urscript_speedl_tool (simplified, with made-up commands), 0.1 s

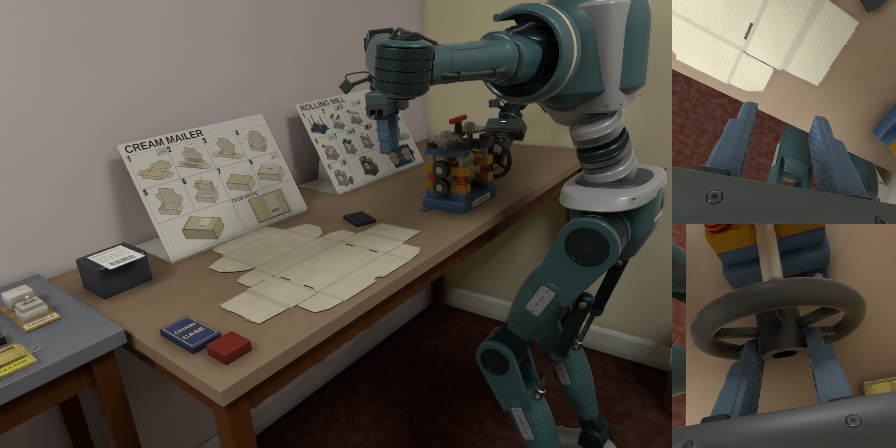R 432 392 1528, -47 71 -52, -74 0 67, 33. L 92 242 1134, 1 100 0, 46 -1 89, 42. Base. Camera 471, -4 34 94, 99 10 0

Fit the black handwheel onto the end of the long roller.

right: speedl(in_tool([0.050, 0.004, 0.083, -0.02, 0.01, -0.02]), a=5)
right: rq_move(255)
left: speedl(in_tool([0.000, 0.000, 0.000, 0.00, 0.00, 0.00]), a=5)
left: rq_move(159)
set_base([0.000, 0.000, 0.00])
